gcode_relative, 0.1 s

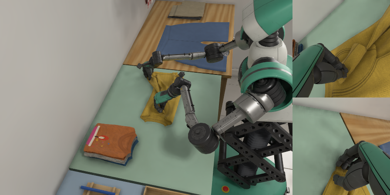R 628 -209 16, 0 0 -100, 65 -76 0, 19, tips 15 28 124, 21 61 126, 4 63 125, -13 62 122, -28 66 109. L 486 48 33, 0 -1 -100, -100 0 0, 0, tips 13 -43 125, 21 -49 125, 3 -51 127, -13 -47 122, -28 -49 109. Base. Camera 267 1043 1067, 21 -70 -68, -97 -24 -6

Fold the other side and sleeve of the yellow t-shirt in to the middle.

T1 G91 G1 X-0.7 Y1.4 Z0.0 A0.0 B0.0 C0.0 S8.9
T1 M100 (thumb) -0.8 1.0 0.1
T1 M100 (index) 0.0 -2.0 -0.9
T1 M100 (middle) 0.0 -1.7 0.0
T1 M100 (ring) 0.0 -2.0 0.1
T1 M100 (little) -0.1 -1.7 0.0
